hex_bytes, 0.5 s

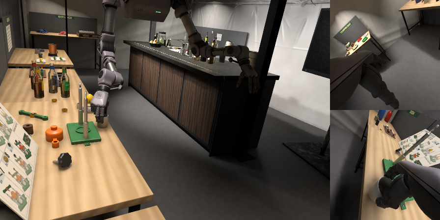R -268 502 1132, 0 100 0, -6 0 -100, 49, tips 15 13 124, 23 77 125, 5 77 125, -11 40 60, -27 38 55. L 508 316 1360, 0 100 0, -45 0 89, 96, tips 15 12 123, 26 -105 124, 5 -106 125, -16 -106 122, -40 -102 103. Base. Camera 548, 4 35 94, 99 -11 0

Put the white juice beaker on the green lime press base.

83F8E66138018009C4A448008008007FF80E8008008008007FE8177D97FD8177D7800800800800800800000800800800800800800800800800800800800800800800800800800
